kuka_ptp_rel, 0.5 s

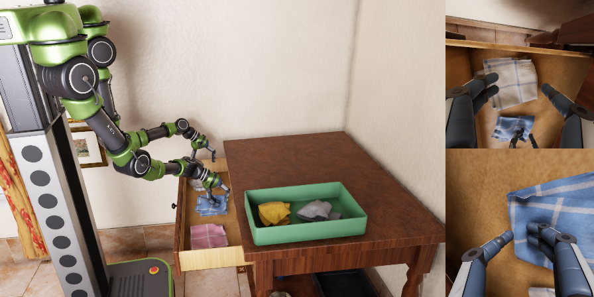R joints -50 19 47 -70 -55 -81, 520 102 647, 35 -7 -94, -92 19 -35, 21, tips 0 -19 145, 12 19 147, -12 19 147. L joints 29 -8 97 34 -50 134, 478 373 717, 17 -2 -98, 98 -8 18, 69, tips 0 44 145, 12 -43 147, -12 -42 147. Torso joints 601. Base. Camera 363 -1187 1542, 12 89 -43, 99 -16 -5

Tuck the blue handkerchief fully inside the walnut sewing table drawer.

R: PTP_REL {A1 0.15, A2 -5.66, A3 13.17, A4 6.87, A5 -1.57, A6 -7.65}
R: GRIP(29.9)
R: SET_thumb({thumb_x 0.0, thumb_y -4.9, thumb_z -0.2})
R: SET_index({index_x 0.0, index_y 3.5, index_z -1.2})
R: SET_middle({middle_x 0.0, middle_y 2.9, middle_z -0.5})
L: GRIP(69.7)
